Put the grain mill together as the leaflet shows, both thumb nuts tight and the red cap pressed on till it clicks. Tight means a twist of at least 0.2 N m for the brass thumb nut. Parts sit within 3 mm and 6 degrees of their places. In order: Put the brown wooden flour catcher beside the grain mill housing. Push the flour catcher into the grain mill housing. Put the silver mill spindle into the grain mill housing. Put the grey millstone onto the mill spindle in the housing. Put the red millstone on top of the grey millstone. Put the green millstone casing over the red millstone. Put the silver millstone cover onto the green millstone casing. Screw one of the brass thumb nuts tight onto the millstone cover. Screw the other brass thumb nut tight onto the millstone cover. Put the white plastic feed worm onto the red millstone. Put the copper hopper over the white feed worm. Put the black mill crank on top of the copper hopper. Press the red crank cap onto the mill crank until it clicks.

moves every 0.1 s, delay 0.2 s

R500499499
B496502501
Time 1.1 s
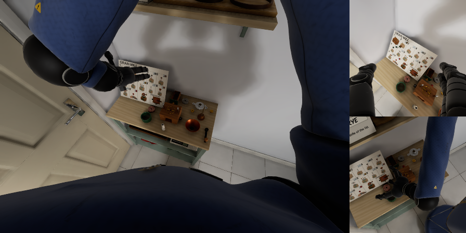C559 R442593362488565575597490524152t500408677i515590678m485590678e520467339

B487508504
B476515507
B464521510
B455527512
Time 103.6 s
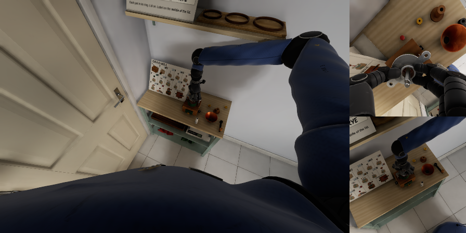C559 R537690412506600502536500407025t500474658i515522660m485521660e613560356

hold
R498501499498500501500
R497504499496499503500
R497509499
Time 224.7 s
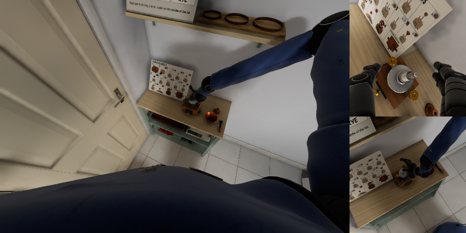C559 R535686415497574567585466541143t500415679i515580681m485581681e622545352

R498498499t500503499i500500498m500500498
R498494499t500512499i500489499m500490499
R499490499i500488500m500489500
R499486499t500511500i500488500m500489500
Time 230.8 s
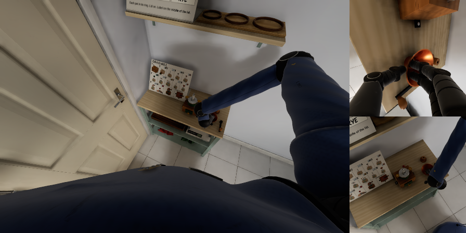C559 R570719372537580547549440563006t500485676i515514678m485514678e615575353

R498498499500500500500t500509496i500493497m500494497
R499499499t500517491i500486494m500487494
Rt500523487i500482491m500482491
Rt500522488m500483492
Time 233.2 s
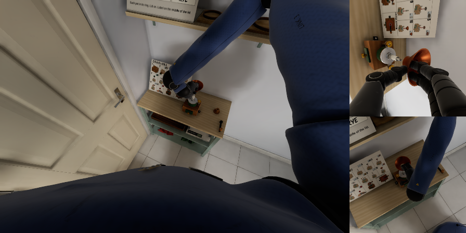C559 R532659402536567564533426558000t500489675i515511678m485512678e566516366

hold
R499499498
hold
hold
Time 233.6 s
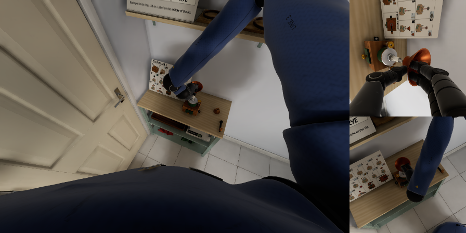C559 R531661403536567565533426558000t500489675i515511678m485512678e561516366

hold
R498499498
hold
hold
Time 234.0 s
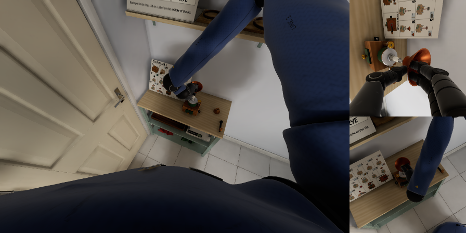C559 R531661403536567565533426558000t500489675i515511678m485512678e561516366

hold
R500505499497500502500
R501512499495500503500t500520490i500481491
R502520500496500502500
R500525499498500501500
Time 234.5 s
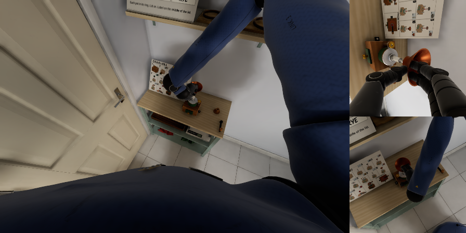C559 R531662402535569564534427560000t500489675i515511678m485512678e563516366

R498530499
R497531499
R498530498
R499527498
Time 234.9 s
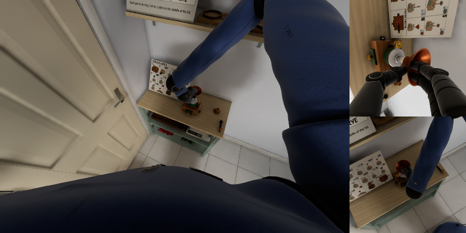C559 R532673403534572561536430562000t500489675i515511678m485512678e565524367

R500520498
R499512498
R499504499
hold
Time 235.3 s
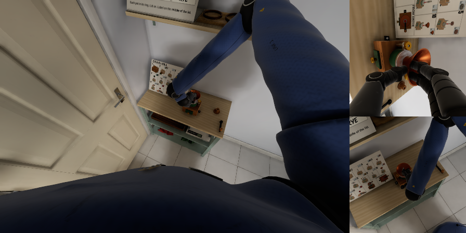C559 R532685402534572561536430562000t500489675i515511678m485512678e564535368

hold
Rt500510496i500490496m500490496
Rt500501500i500499500m500499500
Rt500499500i500501500m500501500
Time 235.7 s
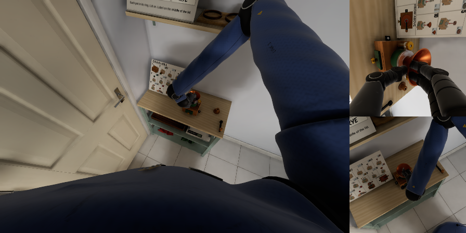C559 R532686402534572561536430562000t500489675i515511678m485512678e564536369

Rt500497500i500503500m500503500
Rt500496499i500503499m500503499
hold
Rt500498500i500502500m500502500
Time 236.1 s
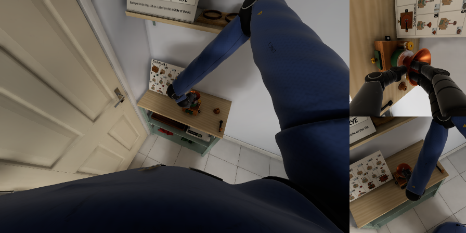C559 R532686402534572561536430562005t500486676i515514678m485515678e564536369

hold
Rt500499500i500502500
Rt500498501
Ri500501500
Rt500498501
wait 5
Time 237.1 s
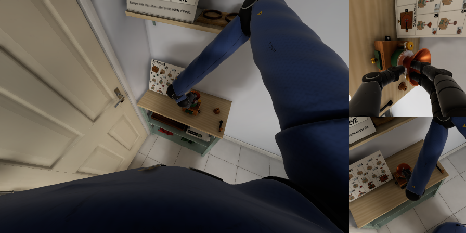C559 R532686402534572561536430562013t500482676i515517678m485517678e564536369

R496490494
R493481488
R492477485500501500500
R495480485500502501500t500495500i500505500m500505500
R504489483501508505500t500491500i500508500m500508500e507494499
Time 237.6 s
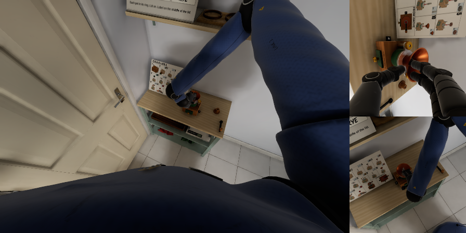C559 R530681399533572561536431562013t500482676i515517678m485517678e563533368

R516499481503514510500e518502499
R528508477504523516500e533510498
R538514472505530520500t500499500m500502500
R544517468506534522500
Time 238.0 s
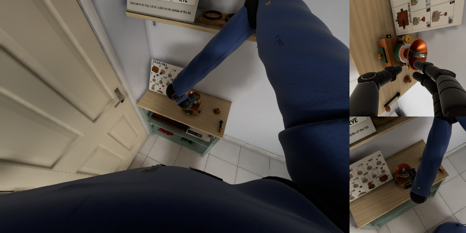C559 R535679392534574558551433554028t500473677i515524678m485524678e566530368

R546519467507536521500
R546520467508538520500
R545521468508538519500
R546522468508539518500
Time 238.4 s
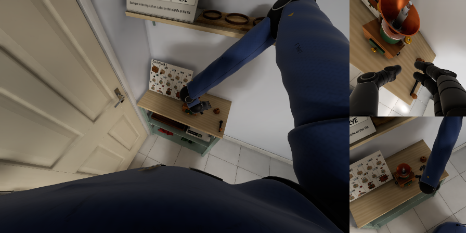C559 R553687379537580547587453513030t500473677i515525678m485525678e586537365

R547523468508540517500e560521478
R547523469508540515500e557520475
R546524469508539514500e557521470
R541524472508536512500
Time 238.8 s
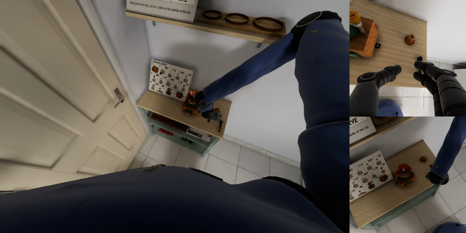C559 R573697366539585536587478456030t500473677i515525678m485525678e610546358

R535523475507531509500
R524520483505522506500e537526473
R513515490503513503500e532527476
R505508495501506501500e520519484
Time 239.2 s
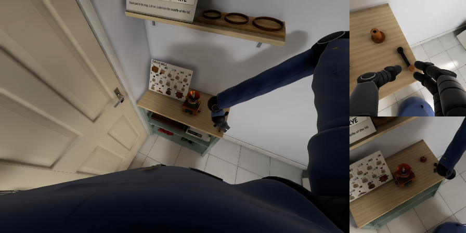C559 R589707355540588526558497419030t500473677i515525678m485525678e630555347

hold
hold
hold
hold
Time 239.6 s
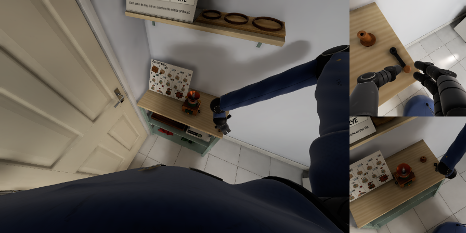C559 R592711353541588523551499414030t500473677i515525678m485525678e637563341

R500504500500499500500
R500510500501498500500
R500517500
R499520500t500504500i500497500m500496500e506521492
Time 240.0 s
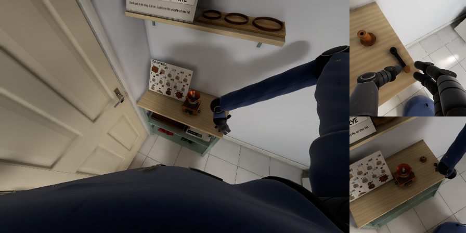C559 R592712354540588524552499414030t500473677i515525678m485525678e638563341

R500520500t500512500i500489500m500488500e508523489
R500516500t500508500i500492500m500492500e511523486
R499508500t500505498i500496499m500497499e512518486
Rt500508496i500494497m500494497e512513487
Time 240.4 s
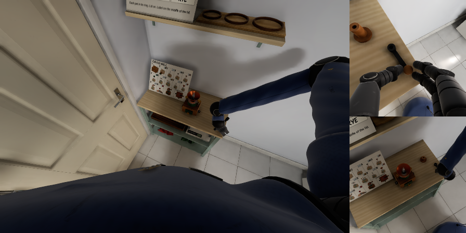C559 R593721354540588525552500415017t500480677i515520678m485520678e638571339

R499499499t500515493i500489495m500490495
Rt500512495i500490497m500491497
Rt500510497i500492498m500493498
hold
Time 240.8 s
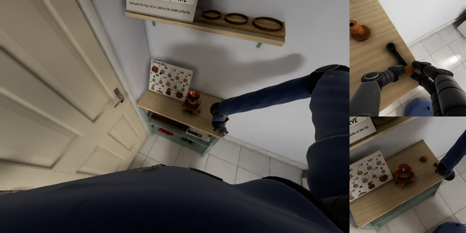C559 R592722354540588525553500415014t500481675i515518677m485518677e641577335

hold
Rt500510496
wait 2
R499490499
R498481499500499500500
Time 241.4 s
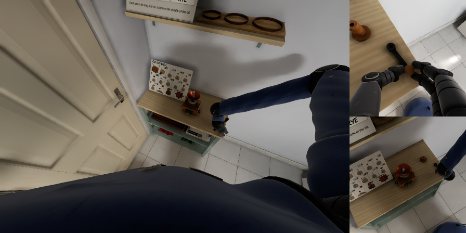C559 R593722354540588525553500415014t500482676i515519678m485518677e642576335

R495475501499496500500
R491474504498492501500
R484468508496484502500t500511495i500490496m500491497
R477462512495477503500t500513495i500488496m500490497
